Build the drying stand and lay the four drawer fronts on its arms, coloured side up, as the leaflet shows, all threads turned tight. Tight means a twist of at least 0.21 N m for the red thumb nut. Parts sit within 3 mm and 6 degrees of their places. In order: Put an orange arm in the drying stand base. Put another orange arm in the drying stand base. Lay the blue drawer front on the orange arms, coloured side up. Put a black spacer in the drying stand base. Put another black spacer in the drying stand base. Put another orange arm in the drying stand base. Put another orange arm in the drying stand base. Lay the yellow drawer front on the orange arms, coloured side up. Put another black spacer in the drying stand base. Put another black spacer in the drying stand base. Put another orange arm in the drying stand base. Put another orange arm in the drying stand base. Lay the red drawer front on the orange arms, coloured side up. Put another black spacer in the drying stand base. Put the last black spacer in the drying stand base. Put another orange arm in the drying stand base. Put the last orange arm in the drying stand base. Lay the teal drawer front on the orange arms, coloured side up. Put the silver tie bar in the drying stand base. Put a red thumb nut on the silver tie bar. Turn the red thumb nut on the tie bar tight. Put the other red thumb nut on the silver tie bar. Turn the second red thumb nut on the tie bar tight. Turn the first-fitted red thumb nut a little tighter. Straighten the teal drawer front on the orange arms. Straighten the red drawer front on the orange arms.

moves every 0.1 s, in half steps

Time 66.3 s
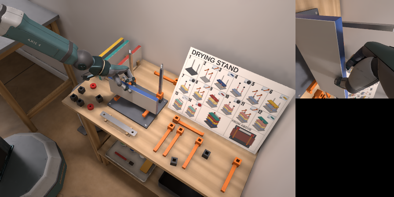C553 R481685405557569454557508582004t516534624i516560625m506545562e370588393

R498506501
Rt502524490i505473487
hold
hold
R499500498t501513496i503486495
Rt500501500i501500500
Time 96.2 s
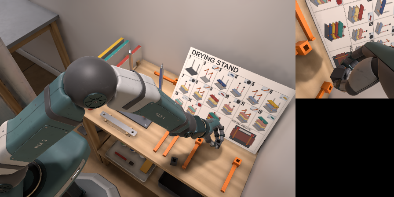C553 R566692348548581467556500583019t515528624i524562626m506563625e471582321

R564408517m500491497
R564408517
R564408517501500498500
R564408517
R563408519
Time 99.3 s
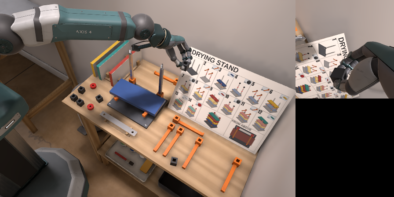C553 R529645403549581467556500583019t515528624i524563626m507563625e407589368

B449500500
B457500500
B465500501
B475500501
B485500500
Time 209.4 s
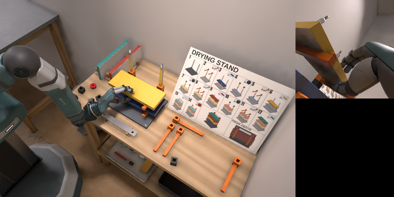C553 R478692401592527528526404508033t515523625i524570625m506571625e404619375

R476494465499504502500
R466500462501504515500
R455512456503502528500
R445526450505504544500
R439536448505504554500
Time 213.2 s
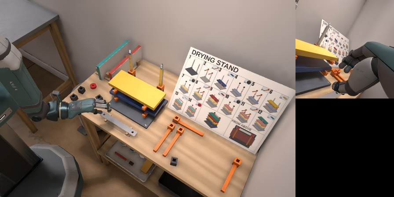C553 R454688379560576526579439495032t515524625i524570625m506571625e393578361

B544500500
R503500499 B553500500
B560500500
B565500500
B568500500
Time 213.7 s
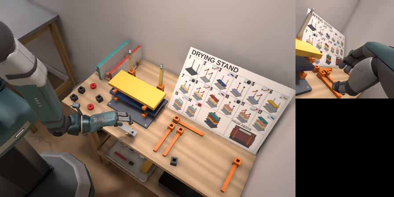C553 R476688364560576526579439495032t515524625i524570625m506571625e416578345

B568500500
B566500500
B560500500
B553500500
B543500500
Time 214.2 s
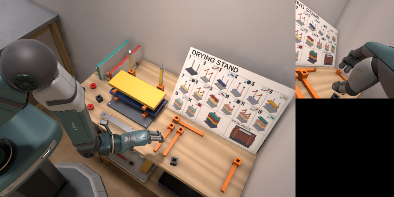C553 R504688346559576526580440495032t515524625i524570625m506571625e443578327

B533500500
B521500500
hold
hold
hold
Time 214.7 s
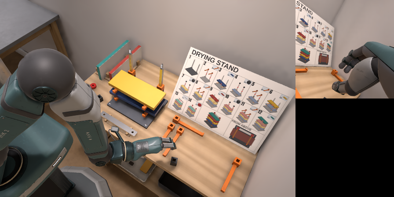C553 R514688339560576526580440495032t515524625i524570625m506571625e451578322

hold
hold
hold
R501502498501500503500t500499500
R509512490503504518500t500493500i500507500m500506500
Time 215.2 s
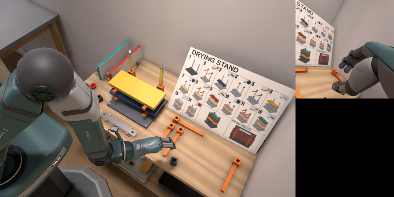C553 R514688339559576526580440494032t515523625i524570625m506571625e451578322

R519526481508510534500
R526536471511516550500i500505500
R530542466511520556500
R528540465511520556500
R525536470509518549500
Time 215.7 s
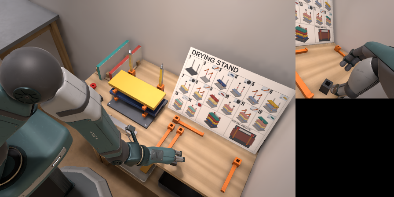C553 R519697334532591527594473480045t515517625i524577625m506577626e447574318

R519530475506516540500
R513522479505512529500
R506512487503506516500
R502504492500502506500
hold
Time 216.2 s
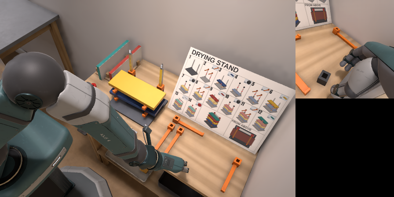C553 R521703329510595530595500470045t515517625i524577625m506577626e449575316

hold
R508516515500496500500
R515530530500494500500
R516540535500494500500
R512536527501494498500
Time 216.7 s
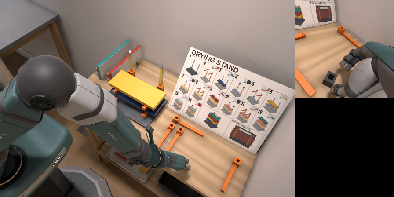C553 R524708334508595530596500473045t515517625i524577625m506577626e453580318

R506532519
R504526512500498500500
R501522509500498500500
R500516506
R501510504
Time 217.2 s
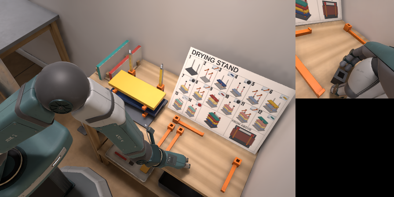C553 R525715337508595530597500475045t515517625i524577625m506577626e458585320

hold
hold
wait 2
Rt500509500i500494500m500494500
Rt500515500i500488500m500488500
Rt500514500i500488500m500488500
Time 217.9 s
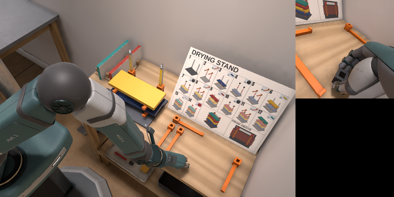C553 R525715337508595530597500475031t515524625i524571626m506571626e458585321

Rt500506500i500494500m500494500
Rt500501499
Rt501513496i499494498m500494497
Rt502523492i498489497m499489496
Rt503527490i498487496m499487495
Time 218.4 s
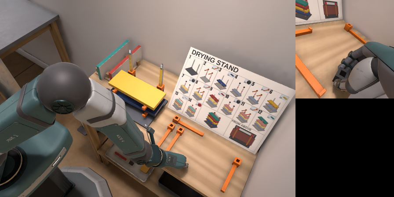C553 R525715337508595530597500475020t515530624i524565625m506565625e458585321

R500498500
R500490500i498487496
R498480499t502525491
R498470499t502524491
R500462500
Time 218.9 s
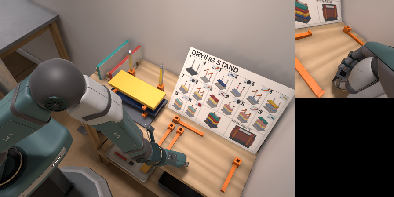C553 R525711337508595530597500475019t515531624i523565625m506565625e456583320

R496452507500498500500t502523492i499488496m500488495
R486444517499496502500m500489495
R467438536500490500500t502522492
R451434553500486500500i498489497
R440432567500484500500
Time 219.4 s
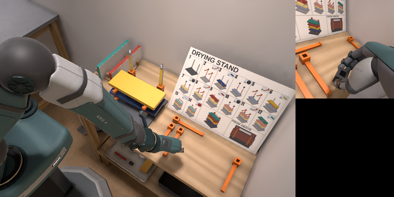C553 R517696345506595530598500482019t515530624i524565625m507565625e444572322

R438432572500482500500
R438432574499480502500
R438432574499480502500
R435430576502480501500
R435432576502480501500
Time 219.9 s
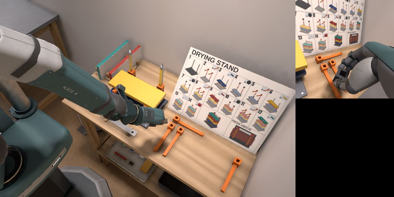C553 R501678363501595531600499500019t515530624i524565625m507565625e424560324

R437432578499478502500
R437434583499476502500
R440438588500476500500
R442442593502476501500
R447448598502474501500
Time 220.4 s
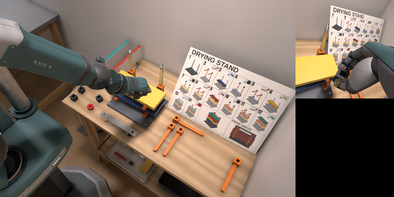C553 R486662384494595530598500520019t515530624i524565625m507565625e408555322

R449452603500474500500
R454458609500474500500t503521493m499489496
R457464612501476503500
R462470616501476503500
R466476617502478501500
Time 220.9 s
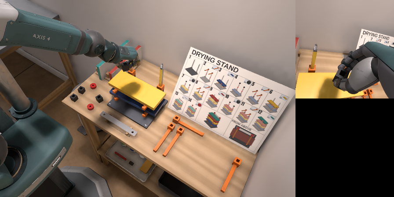C553 R476653410487595527591501541019t516530624i524565625m507565625e406555326

R468480618502478501500t502521493
R468482618502480501500m499490496
R470482618502480501500i499489497
R470482618502482501500
R471482615502484501500
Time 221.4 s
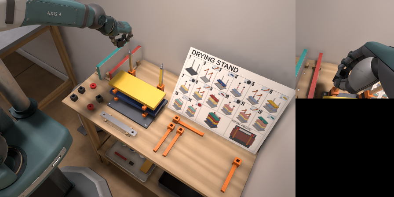C553 R469648436483595525584501555019t515530624i524565626m506565625e411560339

R473484607502486501500
R476486591502488501500
R481490572502490501500
R488494542
hold
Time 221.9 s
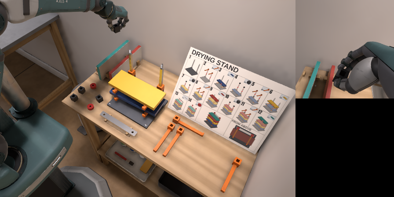C553 R464645457480595523578501562019t515530624i524565626m506565625e414566351

R497498501t501520493
hold
hold
hold
B503500500
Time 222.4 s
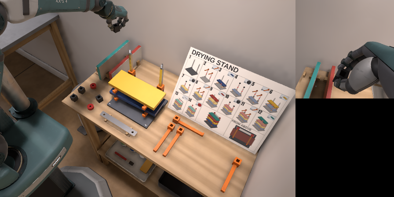C553 R464645457480595524578501562019t515530624i524565626m506565625e413566351

B511500500
B522500500
B535500500
B546500500
B555500500
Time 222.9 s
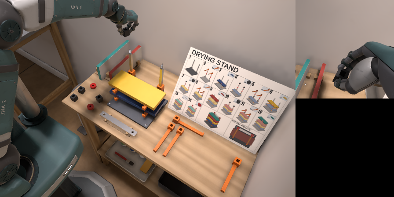C553 R477645448480595524578500562019t515530624i524565626m506565625e425566344

B561500500
B566500500
B569500500
B568500500
B565500500
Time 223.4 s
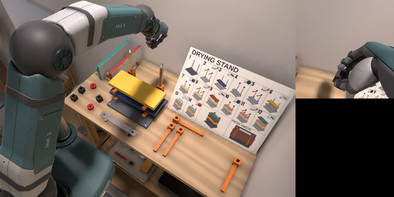C553 R506645429480595524578501562019t515530624i524565626m506565625e453566325

B561500500
B554500500
B545500500
B535500500
B524500501
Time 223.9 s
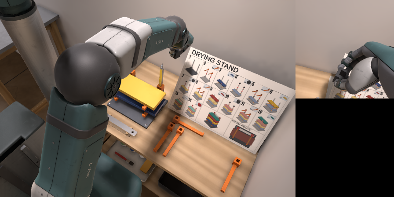C553 R525645417480595524578501562019t515530624i524565626m506565625e475566311

B511500501
B503500508
B499500522
R498500499 B500500542
R500500500 B500500557
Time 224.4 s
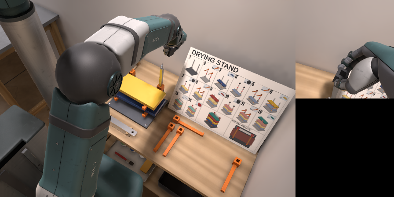C553 R516645422478595522573501568019t515530624i524565626m506565625e475566311

R497500501t503520493i498489496 B500500566
B500500567
B500500560
Rt503522493m500489496 B500500549
Rt503524492i498488496 B500500532
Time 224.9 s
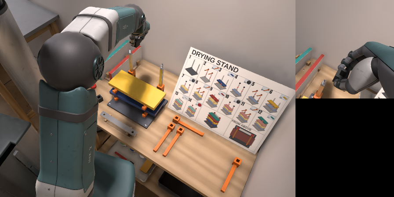C553 R484645434474595517557501582019t515530624i524564625m507564625e467566318

Rm499489495
R504498498
Rt503523492
hold
hold
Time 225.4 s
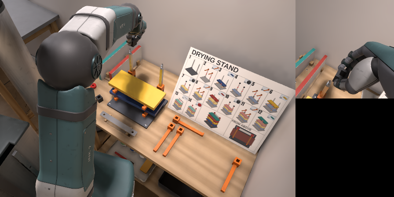C553 R483645434474595517556501583019t515530624i523564625m506564625e466566318

R500500500
Rt502524491m500489496
hold
hold
R488510506502500501500
R479522512504498501500
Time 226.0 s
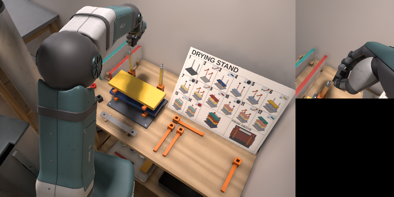C553 R482646435474595517556500583019t515530624i523565625m506564625e466566318

R483528510504498501500
R492524504
R497522500
R497524500
R500528500
